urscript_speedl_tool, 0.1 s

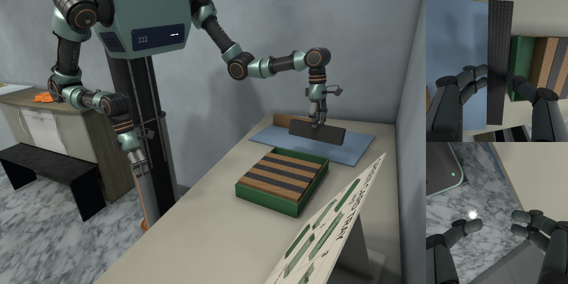R -273 441 723, 18 95 -24, 49 -30 -82, 40, tips 0 -29 130, 12 28 131, -12 28 131. L 351 401 928, 0 99 -16, -62 -13 -78, 26, tips 0 22 145, 12 -21 146, -12 -21 146. Base. Camera 547, -4 43 90, 100 9 0

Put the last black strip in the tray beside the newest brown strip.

speedl(in_tool([0.000, 0.000, 0.000, 0.00, 0.00, 0.00]), a=5) # right
rq_move(175) # right
set_thumb([0.000, 0.000, 0.000]) # right
set_index([0.000, 0.000, 0.000]) # right
set_middle([0.000, 0.000, 0.000]) # right
speedl(in_tool([-0.066, 0.206, 0.047, -0.27, -0.04, -0.11]), a=5) # left
rq_move(232) # left
set_thumb([0.000, 0.000, 0.000]) # left
set_index([0.000, 0.000, 0.000]) # left
set_middle([0.000, 0.000, 0.000]) # left
set_base([0.000, 0.000, 0.00])
